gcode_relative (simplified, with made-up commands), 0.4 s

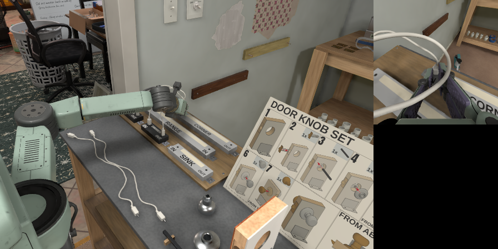R 858 351 61, 70 39 -60, 49 -87 0, 12. Base. Camera 220 -404 659, 55 62 -56, 77 -64 4

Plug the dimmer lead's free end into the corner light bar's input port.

G91 G1 X0.1 Y-0.5 Z1.6 A0.4 B-0.2 C-0.1 S24.1
